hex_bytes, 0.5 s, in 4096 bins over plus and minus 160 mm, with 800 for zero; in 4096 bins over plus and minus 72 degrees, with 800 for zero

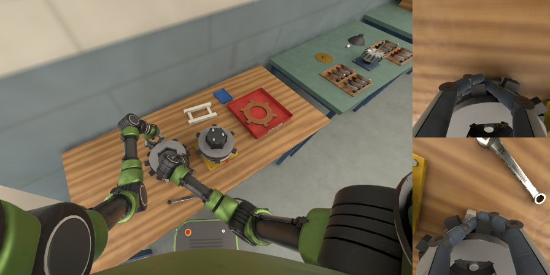R -124 845 301, -5 100 -2, -48 -4 -88, 8, tips 0 -13 144, 12 2 144, -12 21 146. L -290 845 467, -1 100 -6, 88 4 47, 9, tips 0 14 144, 12 -3 145, -12 -21 146. Base. Camera 1718, 0 86 52, 100 0 0

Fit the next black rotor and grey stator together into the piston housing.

7DD8234977FA7FA800FFF80080080080080D8078007F47FF7D57DF47B800800800FFF8008008008007F180C800800800800800800
